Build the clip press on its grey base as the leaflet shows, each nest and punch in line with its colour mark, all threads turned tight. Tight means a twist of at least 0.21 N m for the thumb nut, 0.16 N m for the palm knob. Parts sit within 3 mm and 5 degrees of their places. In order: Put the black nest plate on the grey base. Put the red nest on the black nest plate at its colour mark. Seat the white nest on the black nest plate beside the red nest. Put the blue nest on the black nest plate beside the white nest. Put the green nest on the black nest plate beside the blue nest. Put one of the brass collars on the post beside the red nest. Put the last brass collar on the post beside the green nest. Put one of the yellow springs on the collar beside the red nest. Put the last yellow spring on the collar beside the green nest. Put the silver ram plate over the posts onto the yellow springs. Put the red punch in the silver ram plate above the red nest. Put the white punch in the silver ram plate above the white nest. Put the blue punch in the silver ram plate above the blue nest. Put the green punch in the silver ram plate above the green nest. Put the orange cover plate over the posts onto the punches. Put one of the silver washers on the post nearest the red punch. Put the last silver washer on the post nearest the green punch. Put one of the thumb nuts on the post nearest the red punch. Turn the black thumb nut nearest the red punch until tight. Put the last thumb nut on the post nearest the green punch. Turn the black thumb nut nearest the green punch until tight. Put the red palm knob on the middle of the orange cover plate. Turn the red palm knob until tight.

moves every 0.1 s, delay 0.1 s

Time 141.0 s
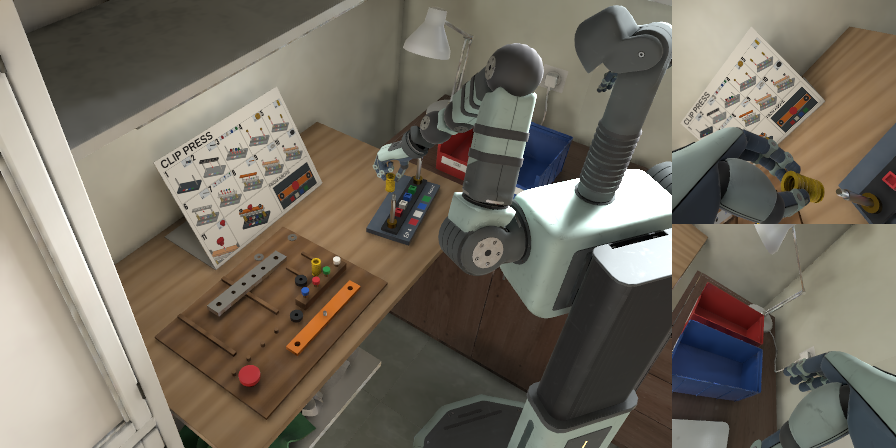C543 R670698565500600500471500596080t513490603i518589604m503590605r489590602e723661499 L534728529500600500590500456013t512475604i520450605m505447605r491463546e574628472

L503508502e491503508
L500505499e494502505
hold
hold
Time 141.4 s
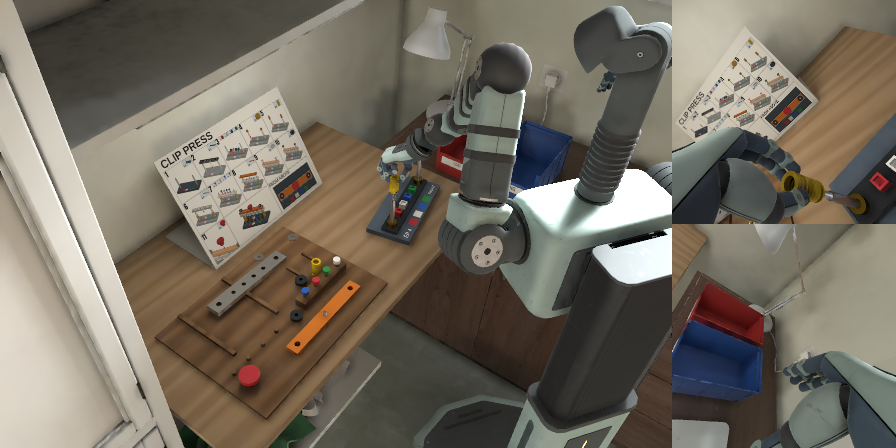C543 R670698565500600500471500596080t513490603i518589604m503590605r489590602e723661499 L536731530500600500590500456013t513475604i520450605m505447605r491463546e570629475

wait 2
L499500498
L498500498
L498500498
hold
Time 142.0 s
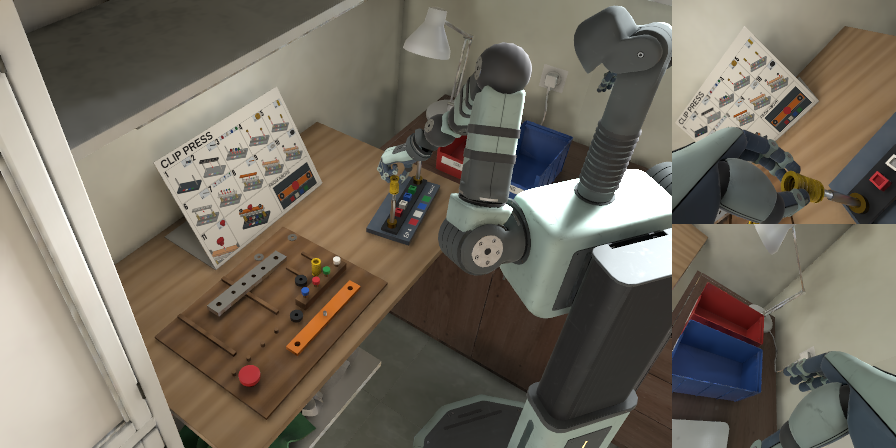C543 R670698565500600500471500596080t513490603i518589604m503590605r489590602e723661499 L536731530500600500590500456013t513475604i520450605m505447605r491463546e570629475

hold
L499500499
L500502500500500499500
L501504500e490501505
L500504500500500499500e487501505
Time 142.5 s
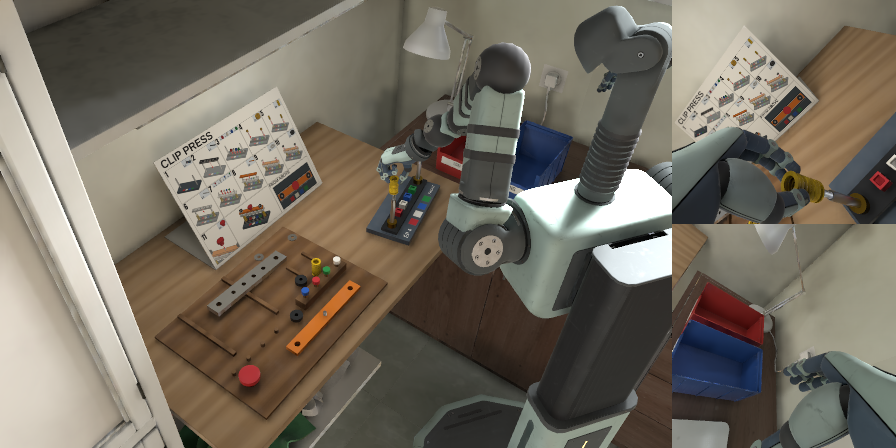C543 R670698565500600500471500596080t513490603i518589604m503590605r489590602e723661499 L536732530500600500590500456013t513475604i520450605m505447605r491463546e570629476

L499503499e489502504
L499504499e491502504
L500504498e492503505
L500504498e492503506
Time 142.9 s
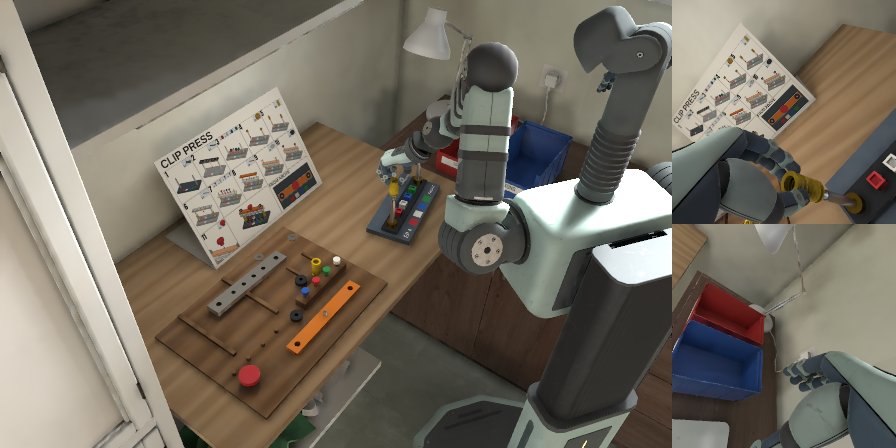C543 R670698565500600500471500596080t513490603i518589604m503590605r489590602e723661499 L536733531501600500590499456013t513475604i520450605m505447605r491463546e565630477

L499505498e492503506
L499505499
L499505499
L500505499
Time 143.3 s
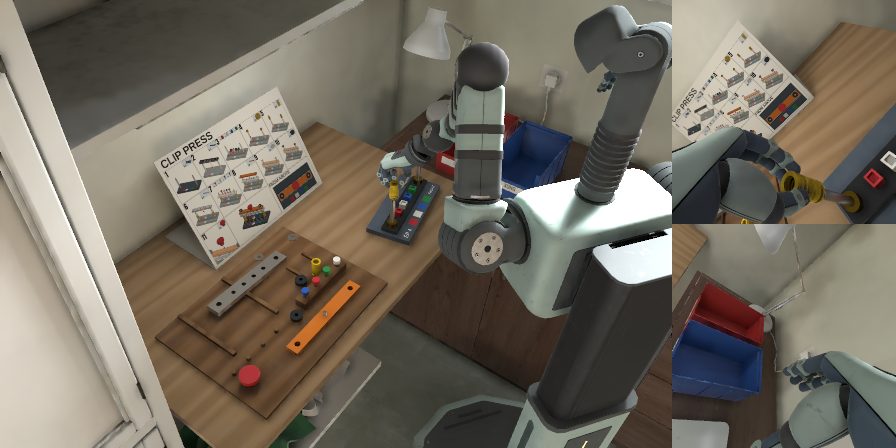C543 R670698565500600500471500596080t513490603i518589604m503590605r489590602e723661499 L536736531501600500590499456013t513475604i520450605m505447605r491463546e562631480

L500505499
L500504499
L499505498
L499505498
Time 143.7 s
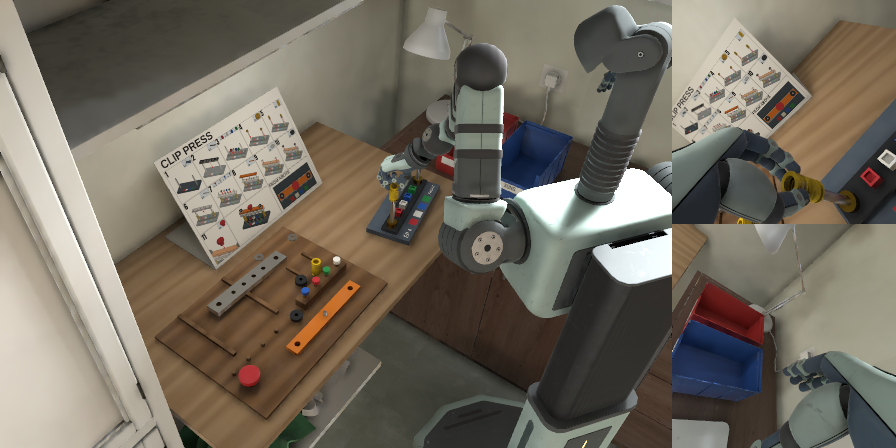C543 R670698565500600500471500596080t513490603i518589604m503590605r489590602e723661499 L536738531501600500590499456013t513475604i520450605m505447605r491463546e562632481

L499504498
L500502499
Lt504476491
hold
